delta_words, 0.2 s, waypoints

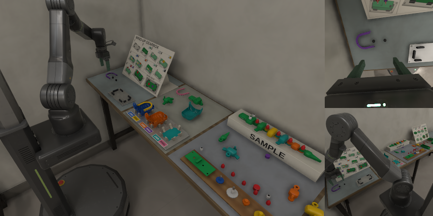R -402 698 1393, 0 100 0, 62 0 -78, 83. Base. Camera 815, -1 61 80, 100 1 0

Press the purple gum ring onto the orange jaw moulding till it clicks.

R right 2 down 3 away 14 ccw 12 B500500500
